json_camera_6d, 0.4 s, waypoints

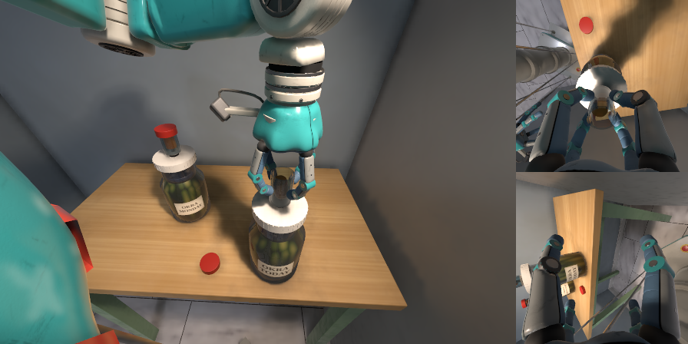R 155 288 180, -3 1 100, -66 75 -3, 126, tips 0 -73 123, 73 0 123, 0 73 123, -73 0 123. L 37 17 279, 0 78 62, -52 -53 67, 33, tips 0 23 123, 23 0 122, 0 -23 123, -23 0 122. Base. Head 40 38. Camera 1184, 0 -79 -62
{"right": {"position": [0.155, 0.288, 0.180], "rotation": [0.753, 0.658, 0.015, -0.657, 0.753, -0.026], "gripper": 0.126, "thumb": [0.000, -0.073, 0.123], "index": [0.073, 0.000, 0.123], "middle": [0.000, 0.073, 0.123], "ring": [-0.073, 0.000, 0.123]}, "left": {"position": [0.037, 0.017, 0.279], "rotation": [-0.855, 0.323, -0.406, -0.519, -0.532, 0.669], "gripper": 0.033, "thumb": [0.000, 0.023, 0.123], "index": [0.023, 0.000, 0.122], "middle": [0.000, -0.023, 0.123], "ring": [-0.023, 0.000, 0.122]}, "base": [0.000, 0.000, 0.000], "head": [0.699, 0.662]}

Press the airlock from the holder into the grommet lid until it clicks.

{"right": {"position": [0.155, 0.288, 0.180], "rotation": [0.753, 0.658, 0.015, -0.657, 0.753, -0.026], "gripper": 0.126, "thumb": [0.000, -0.073, 0.123], "index": [0.073, 0.000, 0.122], "middle": [0.000, 0.073, 0.122], "ring": [-0.072, 0.000, 0.123]}, "left": {"position": [0.038, 0.008, 0.273], "rotation": [-0.855, 0.323, -0.405, -0.519, -0.533, 0.668], "gripper": 0.067, "thumb": [0.000, 0.043, 0.123], "index": [0.045, 0.000, 0.123], "middle": [0.000, -0.044, 0.123], "ring": [-0.043, 0.000, 0.123]}, "base": [0.000, 0.000, 0.000], "head": [0.699, 0.662]}
